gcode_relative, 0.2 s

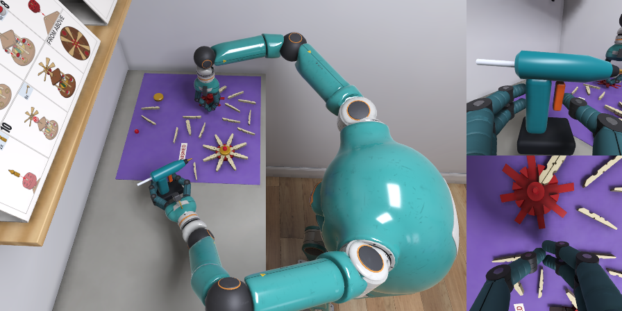R 589 -361 47, 1 0 -100, -100 -7 -1, 0, tips 0 -7 145, 12 5 146, -12 4 146. L 630 28 115, 67 -74 -8, -74 -67 -1, 46, tips 0 32 146, 12 -31 147, -12 -31 147. Base. Camera 311 537 1067, 11 -56 -82, -98 -19 -1

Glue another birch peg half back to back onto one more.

T1 G91 G1 X0.1 Y-0.5 Z-0.5
T1 M100 (thumb) 0.0 5.8 -1.9
T1 M100 (index) 0.0 -3.8 -1.4
T1 M100 (middle) 0.0 -2.9 -1.0
T2 G91 G1 X0.0 Y0.0 Z0.0 A0.0 B0.0 C0.0 S30.9
